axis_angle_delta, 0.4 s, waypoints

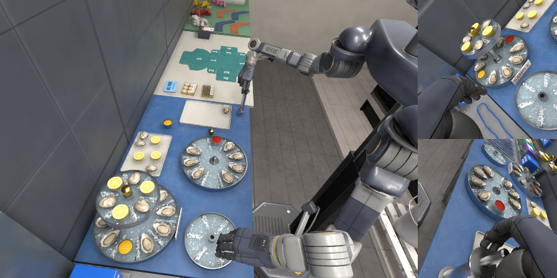R 359 -520 185, 1 2 -100, 25 97 2, 41, tips 15 18 124, 24 74 125, 6 74 125, -10 40 60, -21 39 54. L 394 388 305, 0 0 -100, -94 34 0, 96, tips 15 12 123, 21 -106 124, 4 -106 125, -13 -107 122, -28 -104 102. Base. Camera 505 579 910, 2 -68 -73, -99 -10 6

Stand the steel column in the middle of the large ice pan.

right position: 1.4 6.2 4.0; rotation: 0.94 -0.07 -0.34 0.1; gripper: 2.6; thumb: 0.1 2.1 -0.5; index: -0.1 -1.1 -0.2; middle: 0.0 -1.1 -0.3; ring: 0.0 0.1 -0.3; little: 0.0 0.1 -0.2
left position: 0.0 0.1 -0.1; rotation: -0.07 -0.98 0.19 0.2
base: 0.0 0.0 0.0
